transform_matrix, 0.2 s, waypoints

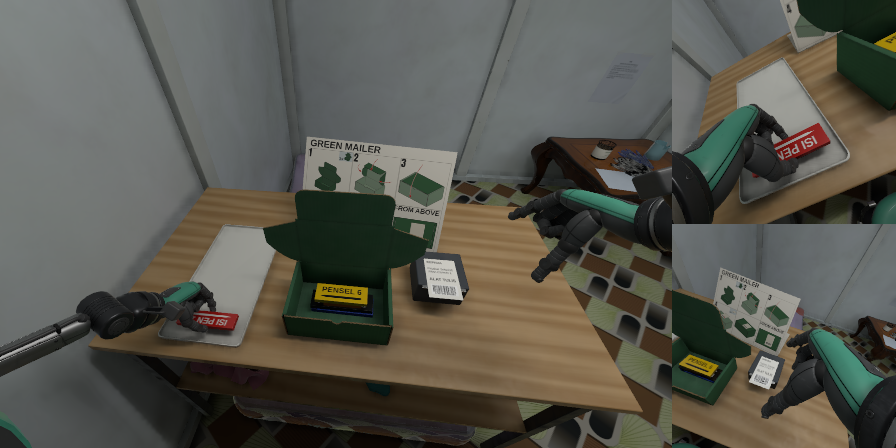R 432 -246 319, 8 42 -90, 100 0 8, 72, tips 15 -12 123, 16 106 124, 6 43 74, -10 40 66, -21 39 60. L 386 347 41, 0 -24 -97, -100 -1 0, 20, tips 15 -19 124, 16 -65 125, 7 -44 64, -10 -41 57, -22 -41 52. Base. Head 7 41. Camera 102 10 638, 72 9 -69, 12 -99 -1
right matrix: -0.032 0.997 0.077 0.432 0.906 -0.004 0.423 -0.246 0.422 0.083 -0.903 0.319; gripper: 0.072; thumb: 0.015 -0.012 0.123; index: 0.016 0.106 0.124; middle: 0.006 0.043 0.074; ring: -0.010 0.040 0.066; little: -0.021 0.039 0.060
left matrix: 0.008 -1.000 0.005 0.386 -0.970 -0.009 -0.242 0.347 0.242 -0.002 -0.970 0.041; gripper: 0.020; thumb: 0.015 -0.019 0.124; index: 0.016 -0.065 0.125; middle: 0.007 -0.044 0.064; ring: -0.010 -0.041 0.057; little: -0.022 -0.041 0.052
base: 0.000 0.000 0.000
head: 0.122 0.714

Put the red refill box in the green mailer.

right gripper: 0.071
left matrix: 0.008 -1.000 0.003 0.393 -0.970 -0.008 -0.243 0.331 0.243 -0.001 -0.970 0.063; gripper: 0.006; thumb: 0.017 -0.029 0.123; index: 0.017 -0.056 0.123; middle: 0.007 -0.044 0.063; little: -0.021 -0.042 0.051
